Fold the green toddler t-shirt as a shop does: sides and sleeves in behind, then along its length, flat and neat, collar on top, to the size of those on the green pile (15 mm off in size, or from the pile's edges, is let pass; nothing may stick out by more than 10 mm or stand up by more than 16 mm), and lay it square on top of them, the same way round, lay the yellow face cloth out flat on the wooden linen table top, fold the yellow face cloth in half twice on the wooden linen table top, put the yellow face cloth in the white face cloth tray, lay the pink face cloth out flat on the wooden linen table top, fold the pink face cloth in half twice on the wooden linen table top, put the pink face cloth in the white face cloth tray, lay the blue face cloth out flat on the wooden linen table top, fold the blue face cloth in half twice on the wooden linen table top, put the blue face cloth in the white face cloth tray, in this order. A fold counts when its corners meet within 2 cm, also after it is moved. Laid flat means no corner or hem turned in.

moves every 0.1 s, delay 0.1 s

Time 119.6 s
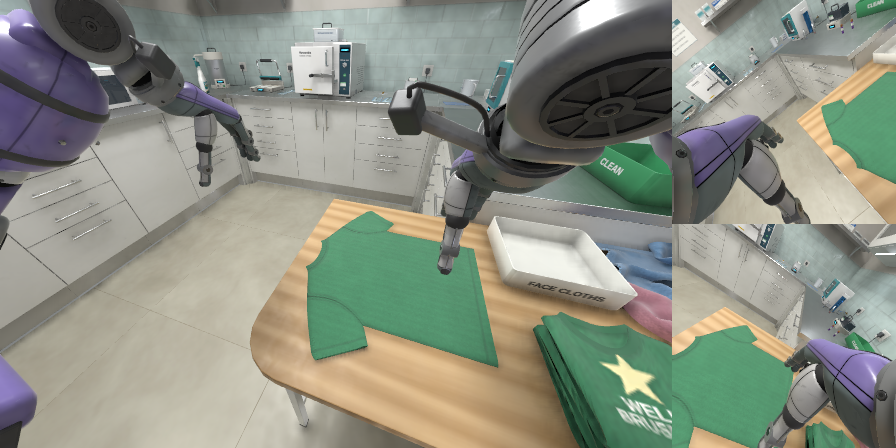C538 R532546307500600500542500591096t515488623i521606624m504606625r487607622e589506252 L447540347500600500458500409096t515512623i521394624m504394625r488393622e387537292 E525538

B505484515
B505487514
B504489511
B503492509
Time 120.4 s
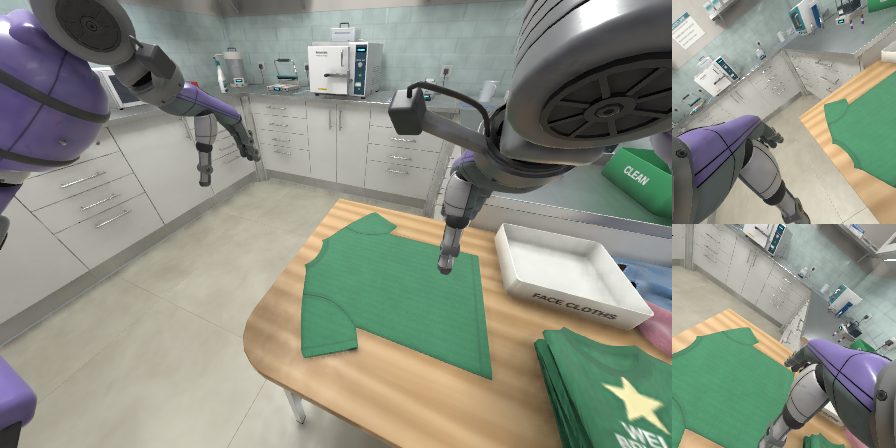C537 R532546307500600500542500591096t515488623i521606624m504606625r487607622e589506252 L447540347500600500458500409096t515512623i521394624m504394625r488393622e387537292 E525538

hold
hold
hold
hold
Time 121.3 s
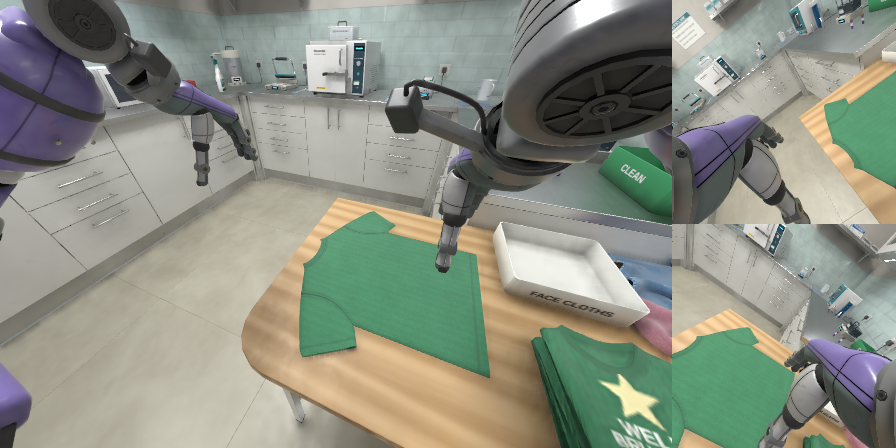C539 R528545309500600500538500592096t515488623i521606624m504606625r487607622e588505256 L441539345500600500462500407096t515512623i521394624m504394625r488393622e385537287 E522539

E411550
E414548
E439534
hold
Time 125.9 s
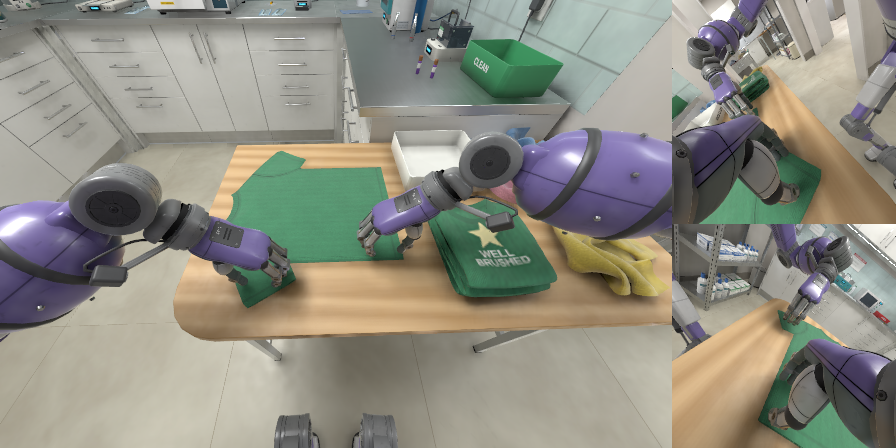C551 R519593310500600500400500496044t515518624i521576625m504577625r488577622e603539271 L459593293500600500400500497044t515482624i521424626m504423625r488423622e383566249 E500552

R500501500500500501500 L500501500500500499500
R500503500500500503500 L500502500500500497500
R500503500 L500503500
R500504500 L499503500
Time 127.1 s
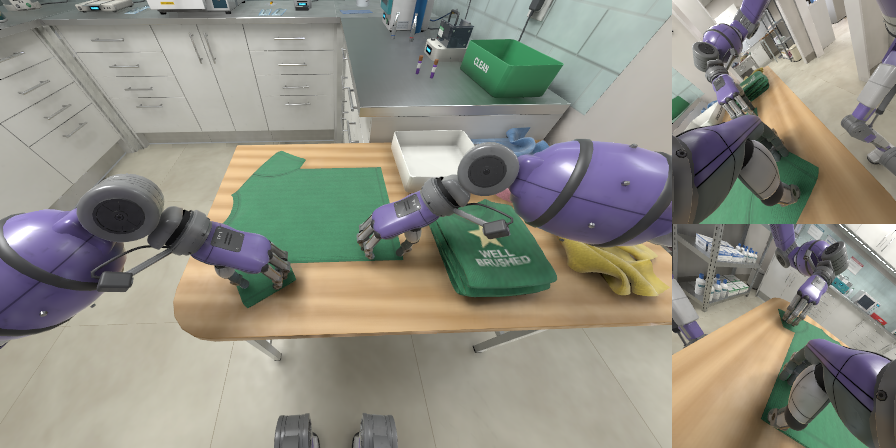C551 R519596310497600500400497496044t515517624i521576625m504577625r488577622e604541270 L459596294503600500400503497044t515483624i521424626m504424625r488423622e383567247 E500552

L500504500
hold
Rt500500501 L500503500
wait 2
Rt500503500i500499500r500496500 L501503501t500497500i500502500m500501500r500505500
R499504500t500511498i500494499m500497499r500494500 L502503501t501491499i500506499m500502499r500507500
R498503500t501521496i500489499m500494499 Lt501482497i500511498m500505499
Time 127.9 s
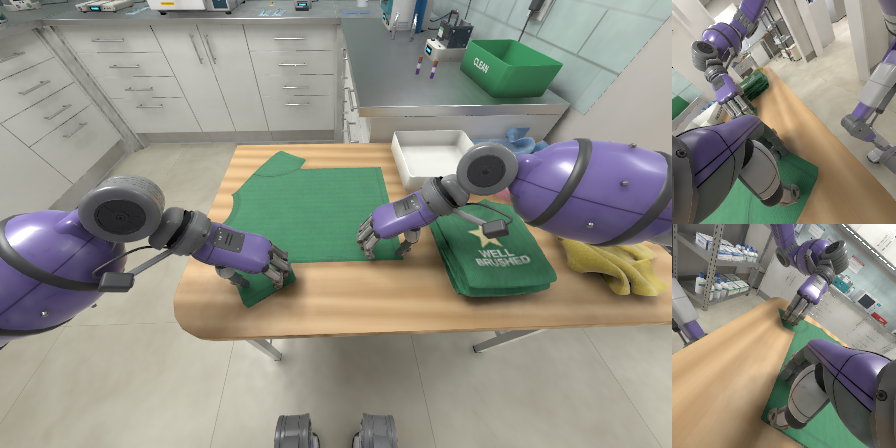C551 R519596310498600500400498497044t515517625i521576625m504577625r488576622e603541271 L459596294502600500400502497044t515483624i521424626m504424625r488424622e383567247 E500552

R497503500t503531491i500484497m500491498 L503503500t502472493i500516496m500508498r500504500
R497502499t503529490i500483496m500489498r500496500 L503502500t503471491i500517496m500510498r500503500
R497502499t501515495i500489497m500491499r500494500 L503501500t502483494i500511497m500508498r500505500
R497502499t500502500i500495499r500493500 L502501500t500495499i500506499m500506500r500506500
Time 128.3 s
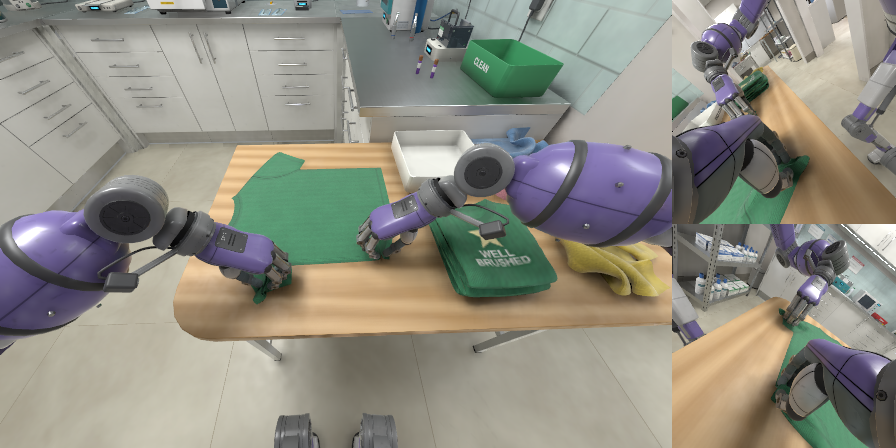C551 R518596309497600500400497496002t517546617i521561623m504566623r488569622e603542271 L461596294503600500400503497004t517456618i521440623m504434623r488431622e384568247 E500552

R498502500t499497503i499497500m500498501r500494500 L502502500t500501502i500504500m500503501r500506500
R498503500t499494503i499498500r500495500 L502502500t500503502r500505500
R497503500t499493503i500500501m500500501r500496500 L502502500t499504502i500501501m500501501r500505500
R497503500t500494502r500497500 L503503500t499504502
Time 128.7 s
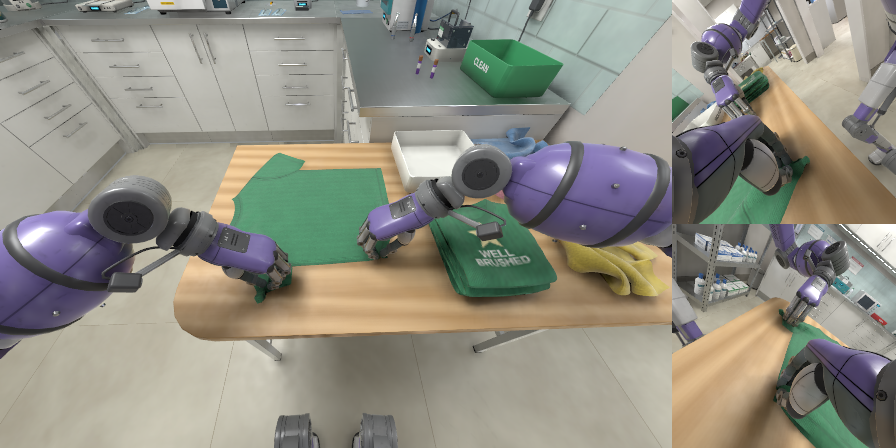C551 R517597310497600500400497496002t516543620i521559623m504562623r488563622e603542271 L461596294503600500400503497003t516458621i521442623m504438623r488438622e384568248 E500552

R498503500t500494503i500503502m500502502 L503503500t499505502i500498501r500503500
R498504500t500500501i500501501m500501501r500498500 L503503500t500501501i500499501m500500501
R498504500t500504499i500498500m500499501 Lr500502500
R498504500t501512496i500494498m500496500r500498500 L503503500t500494498i500503500m500502500
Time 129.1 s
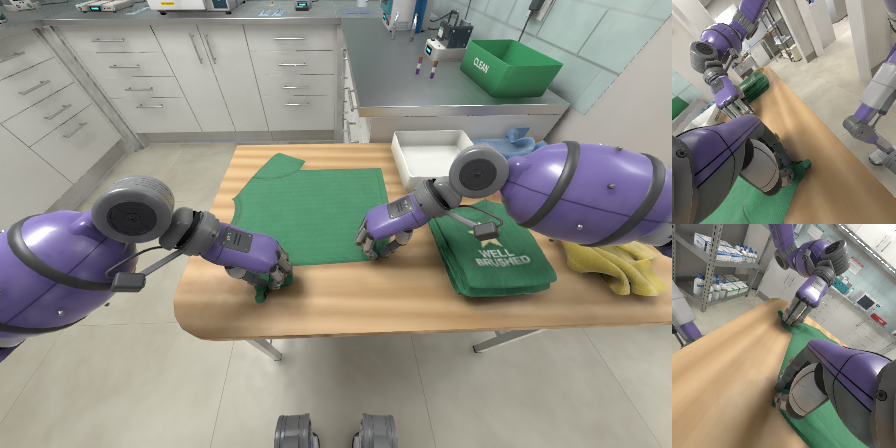C551 R516596310497600500400497497005t516539622i521558624m504561624r488559622e602542272 L462596294503600500400503496005t516461622i521443623m504439624r488442622e385569249 E500552

R497503500i500494498 L503503500t501489496i500505498m500503499
R498503500t502518492i499490496m500495498r500498500 L503503500t502482492i499510496m500506498r500501500
R498503500 L503502500t502482493
R498503500t503524488i499485495m500494498 L503502500t503476488i499513495m500506498
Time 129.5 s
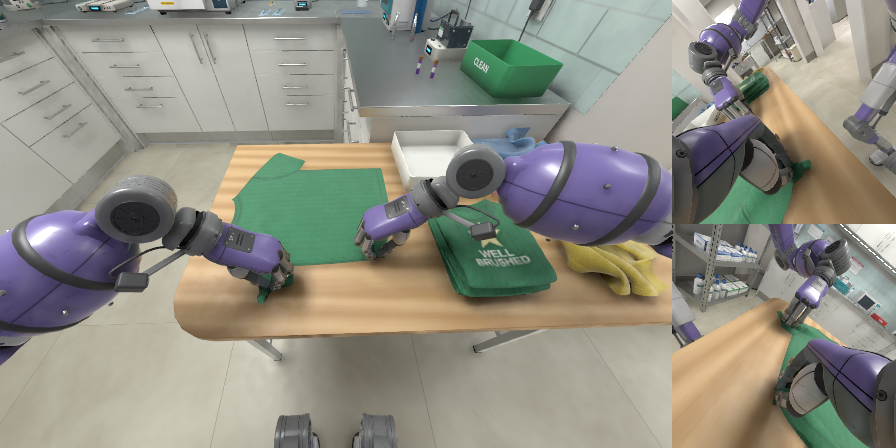C551 R515596309497600500400497496000t516542621i521557623m504558623r488557622e602542273 L463596294503600500400503497000t516459621i521445623m504442623r488443622e386569249 E500552

R497503500t504526487i500484494m500494498 L503503500t503474487i499515494m500506498r500502500
Rt504527486i500483493m500493498r500499500 Lt504473486i500517493m500507498
Rt504528485i500483492m500492497r500498500 L501503501t504472485r500502500
Rt504528485i499482492r500497500 Li499518492m500507497r500502500
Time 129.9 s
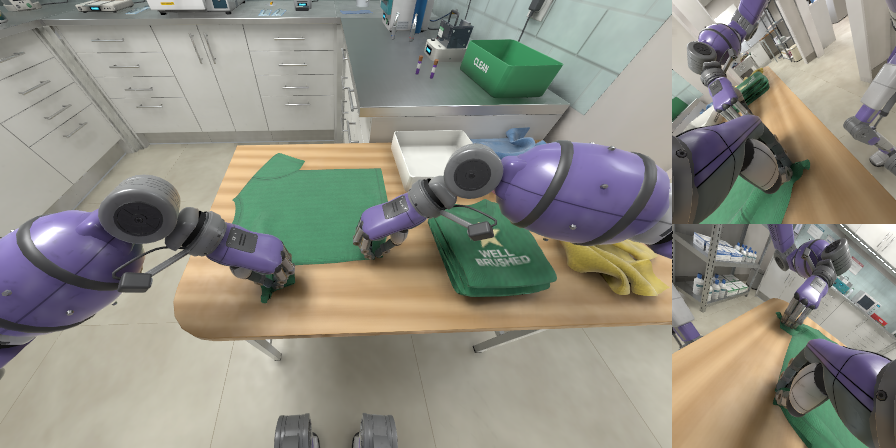C551 R514596310497600500400497497000t516543622i521556624m504557624r488556622e601542273 L464596294503600500400503497000t516456621i523446624m504445623r488445622e386570250 E500552

R499503500m501491497 L500502500t504475486i495515493m501508496r500503500
Rt504529485 Lt504485492i495509496m501507498
Ri501481492 L500501500t503491496
R500500500t505529484r500499500 L500500500t499521511i498491505m499496504r499502500
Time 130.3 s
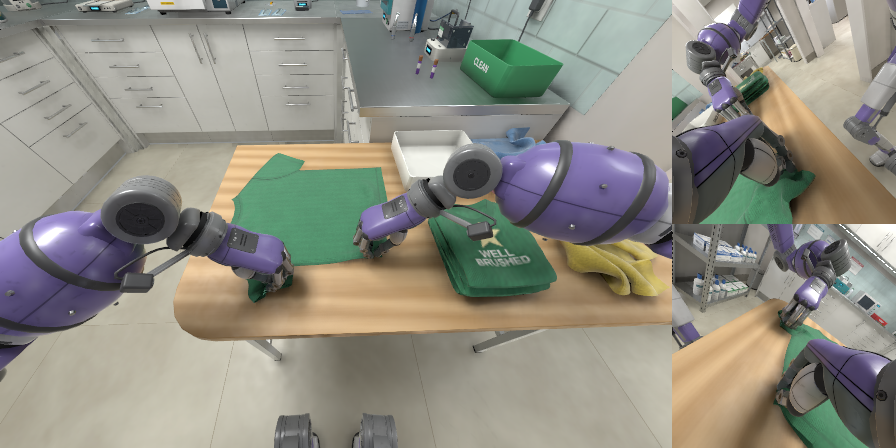C551 R514596309497600500400497496000t515543622i518557624m504556624r488553622e601542273 L464597294503600500400503497000t516440614i523455620m505449622r488448622e386570249 E500552

Ri498480491m501491496 Lt502517510i501494505m500500503r500505500
Rt503527485i491485493r500498500 L500501501m501502502
Rt503522488m501490496 Lt502514508i500500502m501503501r500503500
Rt504521487i497483492 Lt501512507i500502500m501504501
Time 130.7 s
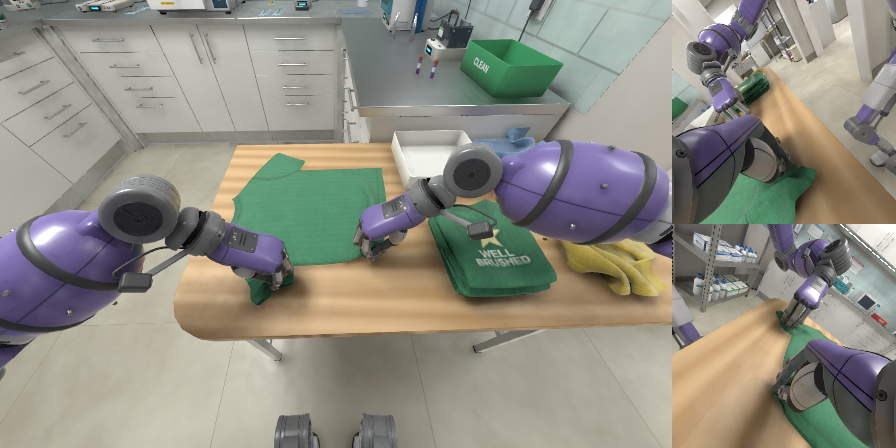C551 R514596309497600500400497496000t516551619i522553624m504557624r488552622e601542273 L464596294503600500400503497000t514442617i521451625m503449625r488452622e386570250 E500552

Li499503499
Rt504522487i500479490m501489495
Ri495484492 Lt502507502i498506498m501504498
Rm501488495 Lt503493495i497514494m501508495
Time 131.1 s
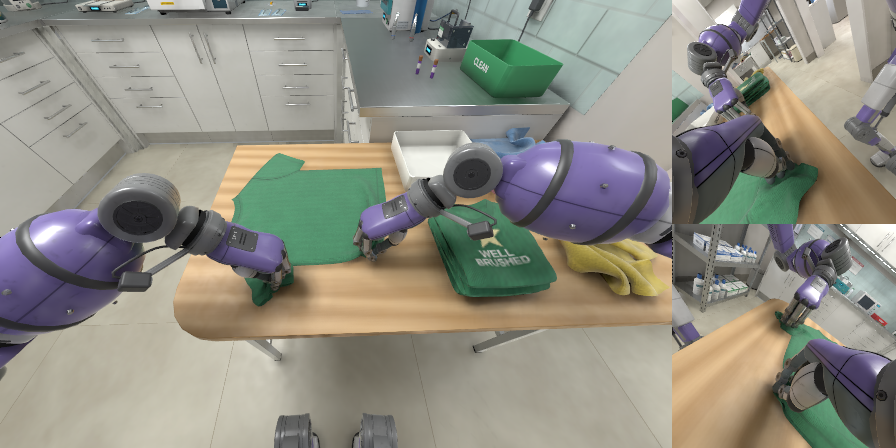C551 R514596309497600500400497497000t516551619i524551624m504557625r488551622e601542273 L465596294503600500400503497000t514443620i522449626m504451626r487453622e386570250 E500552

Ri498482491 L499503500t505482487i497522489m502512493
Rr500499500 L499502500
L499500501t505493496i500512494m502506496r500497500
L499498501t504511504i500499499m502498499r500493500
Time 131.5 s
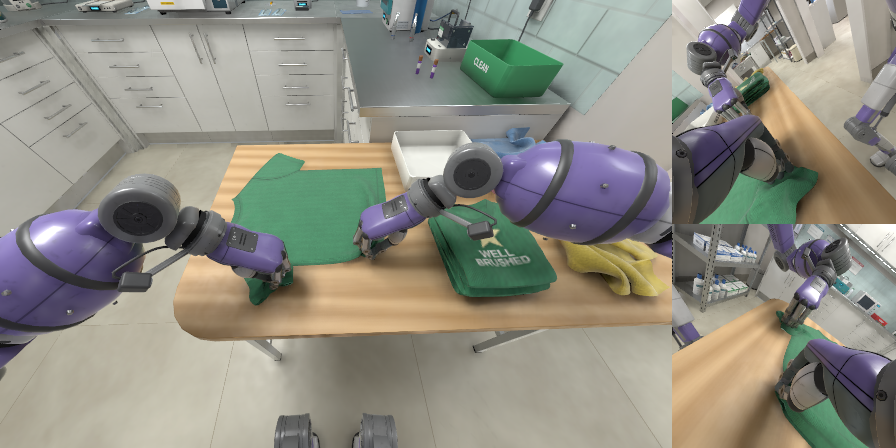C551 R514596309497600500400497496000t515551619i521554625m504557625r488551622e601542273 L465596294503600500400503497000t512442618i520452624m502452625r487453622e386570250 E500552

L499497500500500501500t503520507i500491502m501491501r499492500
L500497500i500493502m501494501r500494500
L500497500t502521507i500492501m500493500r500495500
L500497500t502522507i500492501m500494501
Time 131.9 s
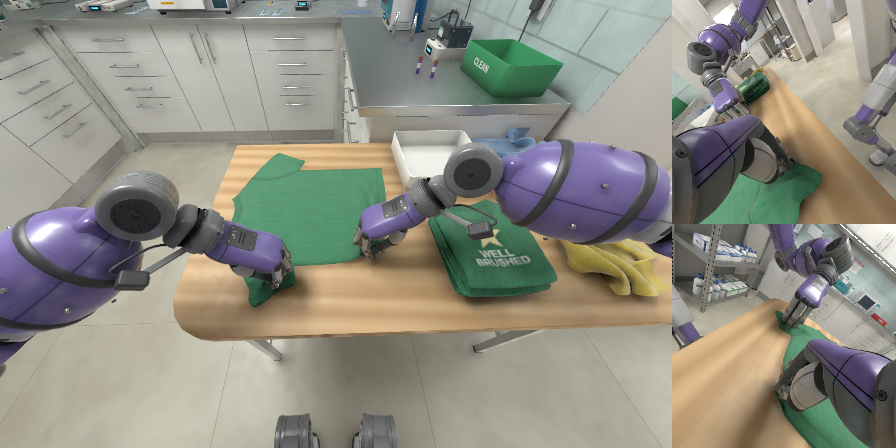C551 R514596309497600500400497497000t515551619i521554625m504557625r488551622e601542273 L464595294502600500400502497000t513442617i521451624m503449624r487445622e386569250 E500552

L499497500t502524507i500489501m500491501r500495500
L499498500500500501500t502523508i500490503m500493502r500497500
L499498500t501529507i502484504m501489502r500493500
L498499499t500526507i502486505m499491502r500497500
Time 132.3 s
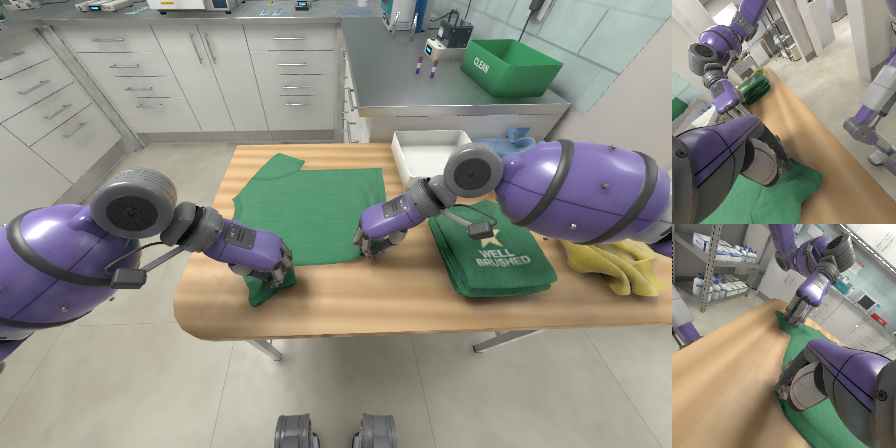C551 R514596309497600500400497497000t515551619i521554625m504557625r488551622e601542273 L464594294501600500400501497000t513443616i521451622m503447623r487440622e386569251 E500552

L497499499t500531507i502481505m500489502r500493500
L497499499t499526507i502484506m500490503r500499500
L496499499500500501500t499530507i503480506m500488503r500495500
L496499499t500510502i500495501m501496501r500499500
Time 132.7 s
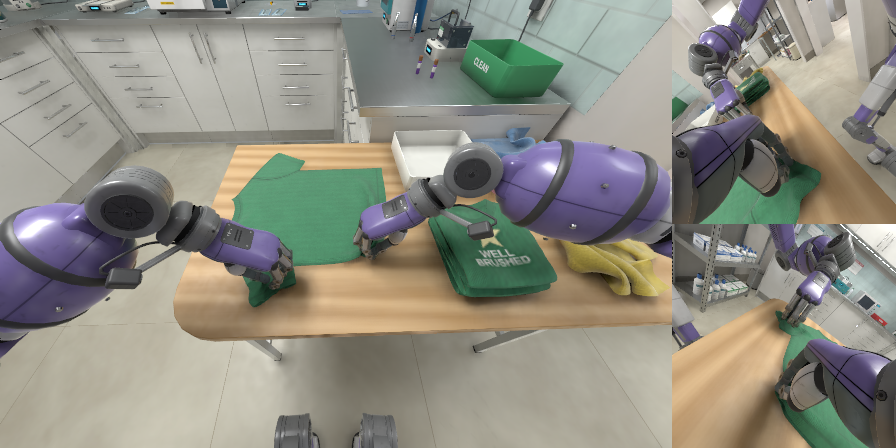C551 R514596309497600500400497497000t515551619i521554625m504557625r488551622e601542273 L463593293501600500400501497010t513463620i523438626m503439624r487434622e385568250 E500552

L496500499t500509502i499493500m501492501r500494500
L497500499t501503501i498497499m501496500r500498500
L497500500t501507501i499493499m500492500r500493500
L498500500t501509501i499491499m500491500r500491500
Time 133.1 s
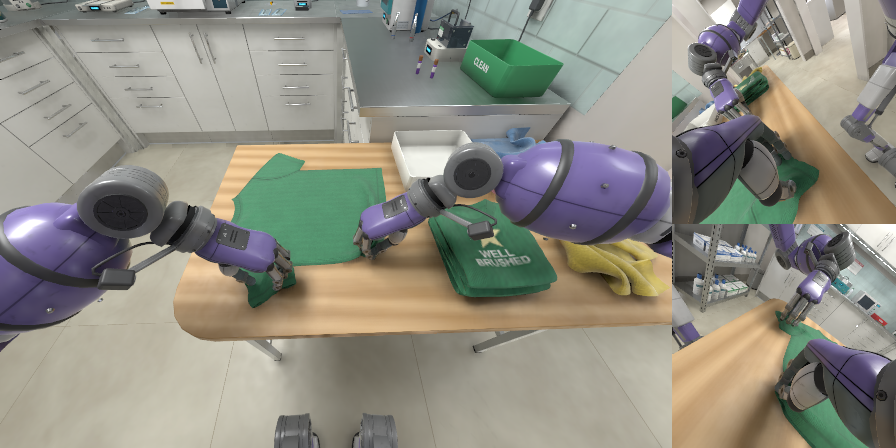C551 R514596309497600500400497497000t515551619i521554625m504557625r488551622e601542273 L461593293500600500400500497032t513477623i522430627m504430625r487430622e384567249 E500552

Lt501508501
L499500500
Lt501501501i499500499
hold
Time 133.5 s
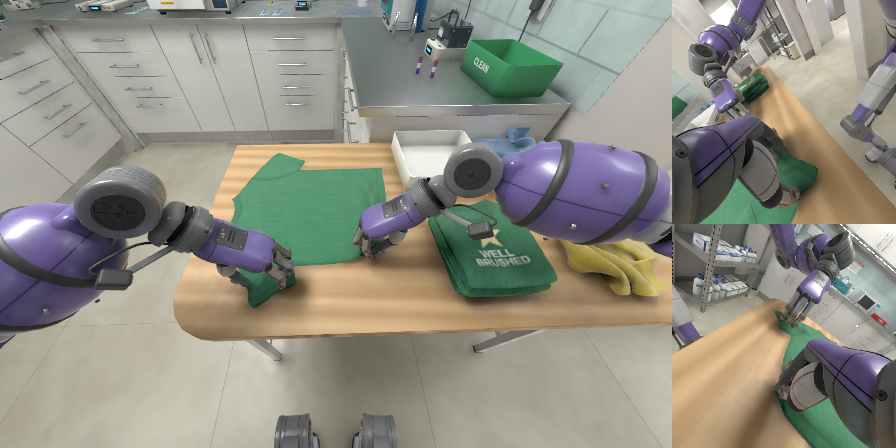C551 R514596309497600500400497497000t515551619i521554625m504557625r488551622e601542273 L461593293500600500400500497049t514485624i522421626m504422626r487421622e384567249 E500552

Rt503518490i498484492m501489495 Lt501499500m500501499r500501500
Rt502513494i499487494m501491496 L501501502m500501500
Rt502509496i500488495m501492497 L502502503t500497500i500501500m500501500
Rt502507497i501488495m501493497 L503503504499500500500t500493500i500504500m500502500r500504500
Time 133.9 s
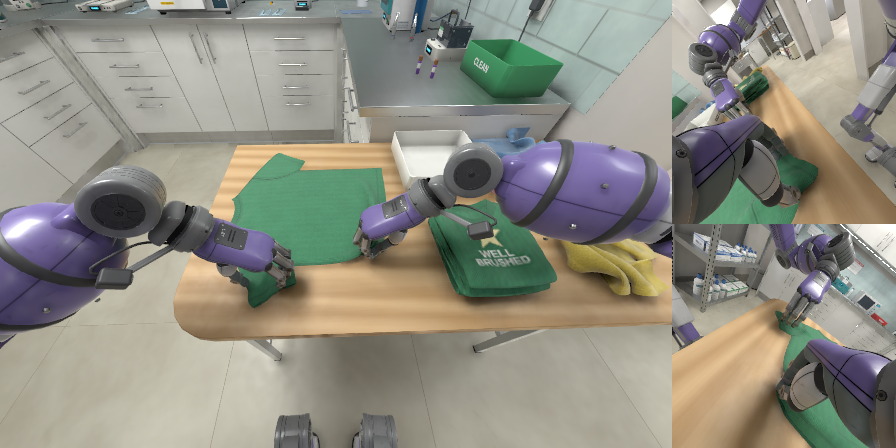C551 R514596309497600500400497497000t515551620i521555625m504557625r488550622e601542273 L461593293500600500400500497047t515484624i521422625m504422625r487422622e384567249 E500552

Rt501506497i498490496m501493497 L503503504t500499500i500501500m500501500r500502500
Rt501505499i498491497 L503503504r500501500
Rt501504499m501494498 L502502503r500499500
Rt501503499i499491497
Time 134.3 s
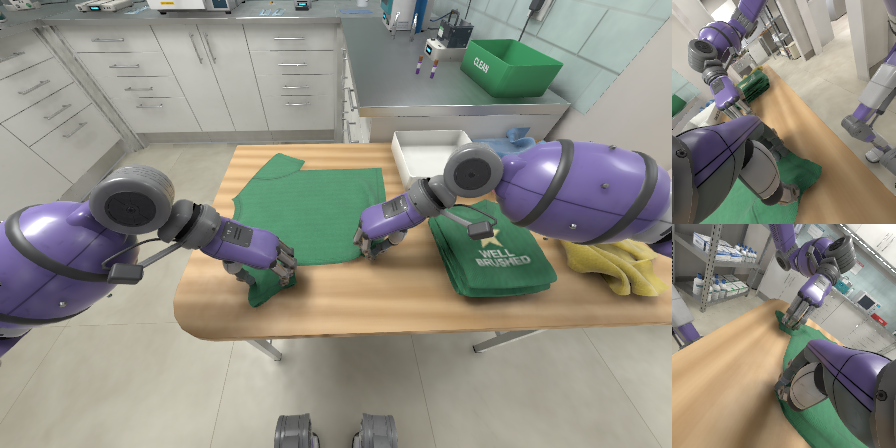C551 R514596309497600500400497497000t516551620i522555625m504558625r488550622e601542273 L462594295500600499400500497044t515482624i521424625m504423625r487424622e386568251 E500552

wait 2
Ri498492497
L500501500
L500502500
L500503500
Rt501503499 L500503501
